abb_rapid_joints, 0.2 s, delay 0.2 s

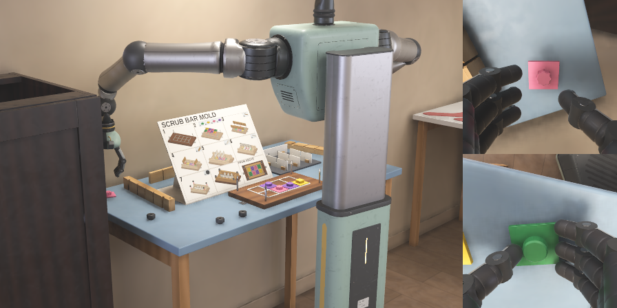R joints 77 68 -126 134 -55 -36 30, 256 -297 860, 1 -1 -100, -43 90 -1, 30, tips 0 -26 144, 23 22 146, 0 22 146, -23 22 146. L joints 94 53 -123 65 -64 15 -3, 566 512 935, -1 0 -100, 30 95 0, 35, tips 0 27 145, 23 -26 147, 0 -25 147, -23 -26 146. Torso joints 845. Base. Camera -1496 1323 1638, 81 -52 -28, -54 -84 -1
T_ROB_R: MoveAbsJ [76.9,68.2,-125.5,134.2,-54.6,-36.2,30.2], vmax, fine, tool0;
T_ROB_R: g_MoveTo 30.5;
T_ROB_R: Set_thumb [0.0,-25.9,144.5];
T_ROB_R: Set_index [23.0,22.3,145.8];
T_ROB_R: Set_middle [0.0,22.3,145.9];
T_ROB_R: Set_ring [-23.0,21.8,146.0];
T_ROB_L: MoveAbsJ [94.2,52.7,-123.4,64.8,-63.6,14.8,-2.6], vmax, fine, tool0;
T_ROB_L: g_MoveTo 35.2;
T_ROB_L: Set_thumb [0.0,27.4,144.8];
T_ROB_L: Set_index [23.0,-25.6,146.5];
T_ROB_L: Set_middle [0.0,-25.5,146.5];
T_ROB_L: Set_ring [-23.0,-25.6,146.5];
Set_torso [844.6];
Set_base [0.0,0.0,0.0];

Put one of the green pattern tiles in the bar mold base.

T_ROB_R: MoveAbsJ [82.3,67.1,-122.7,139.1,-63.6,-32.1,32.5], vmax, fine, tool0;
T_ROB_R: g_MoveTo 14.1;
T_ROB_R: Set_thumb [0.0,-16.8,142.2];
T_ROB_R: Set_index [23.0,19.4,145.3];
T_ROB_R: Set_middle [0.0,18.3,145.9];
T_ROB_R: Set_ring [-23.0,17.9,145.1];
T_ROB_L: MoveAbsJ [94.2,52.7,-123.5,64.7,-63.6,14.9,-2.6], vmax, fine, tool0;
T_ROB_L: Set_thumb [0.0,27.5,144.6];
T_ROB_L: Set_index [23.0,-25.9,146.6];
T_ROB_L: Set_middle [0.0,-25.8,146.6];
T_ROB_L: Set_ring [-23.0,-26.0,146.6];
